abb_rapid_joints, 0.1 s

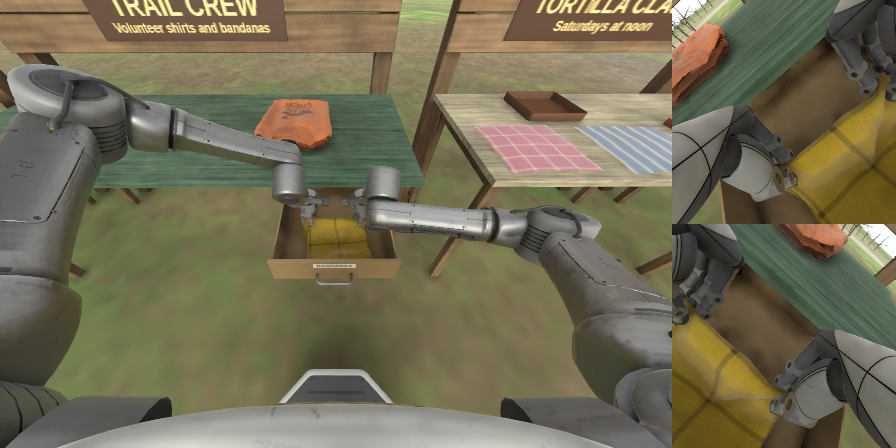R joints 55 41 -70 113 35 -78 75, 615 -75 755, -12 0 -99, 98 15 -12, 0, tips 17 39 135, 26 53 135, 10 55 137, -11 52 131. L joints 90 43 -104 96 -119 50 -99, 615 82 755, -13 1 -99, -98 12 12, 0, tips 17 -42 134, 27 -56 136, 4 -57 136, -11 -52 131. Torso joints 622. Base. Head 0 50. Camera 133 0 1316, 64 0 -77, 0 -100 0
T_ROB_R: MoveAbsJ [54.8,41.0,-70.2,113.0,35.2,-78.3,74.9], vmax, fine, tool0;
T_ROB_R: g_MoveTo 0.0;
T_ROB_R: Set_thumb [16.5,38.7,134.8];
T_ROB_R: Set_index [25.8,52.7,135.2];
T_ROB_R: Set_middle [9.6,55.3,136.5];
T_ROB_R: Set_ring [-11.3,52.0,131.1];
T_ROB_L: MoveAbsJ [90.2,43.0,-103.8,95.9,-119.4,49.7,-98.8], vmax, fine, tool0;
T_ROB_L: g_MoveTo 0.0;
T_ROB_L: Set_thumb [17.1,-41.9,134.4];
T_ROB_L: Set_index [26.9,-56.0,136.2];
T_ROB_L: Set_middle [3.6,-57.1,135.7];
T_ROB_L: Set_ring [-11.1,-51.6,131.2];
Set_torso [622.3];
Set_base [0.0,0.0,0.0];
Set_head [0.1,50.0];

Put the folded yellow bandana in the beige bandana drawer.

T_ROB_R: MoveAbsJ [54.7,39.9,-70.3,109.1,35.9,-76.2,73.2], vmax, fine, tool0;
T_ROB_R: Set_thumb [22.1,80.1,113.3];
T_ROB_R: Set_index [18.1,30.5,123.2];
T_ROB_R: Set_middle [5.0,40.8,128.4];
T_ROB_R: Set_ring [-11.3,51.7,131.3];
T_ROB_L: MoveAbsJ [88.9,42.0,-104.0,92.0,-117.6,47.7,-102.1], vmax, fine, tool0;
T_ROB_L: g_MoveTo 0.4;
T_ROB_L: Set_thumb [22.0,-81.3,113.5];
T_ROB_L: Set_index [19.5,-33.6,124.8];
T_ROB_L: Set_middle [5.2,-43.5,128.6];
T_ROB_L: Set_ring [-11.1,-51.8,130.8];
